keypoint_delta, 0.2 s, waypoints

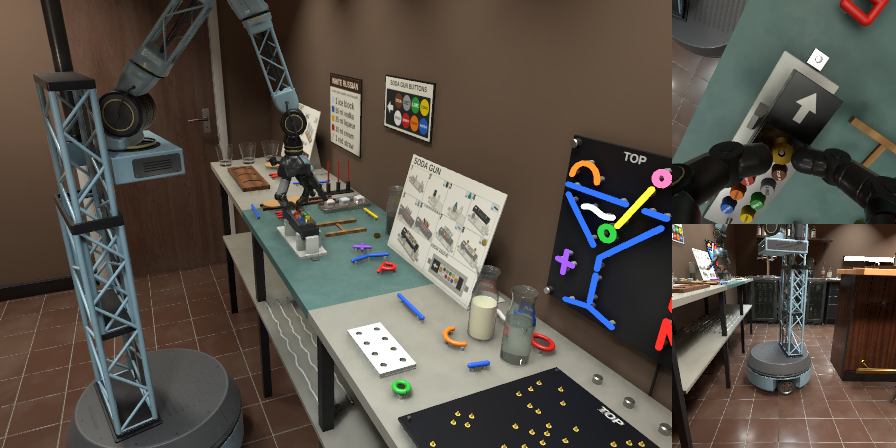R -133 546 1509, 0 100 0, 63 0 78, 15, tips 0 -22 158, 30 118 163, 0 16 160, -30 115 166. Base. Camera 1554, 0 37 93, 100 0 0

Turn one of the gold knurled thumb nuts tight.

R500500500507500513493500487t500517490i500492506m500475484r500495504 B500500500
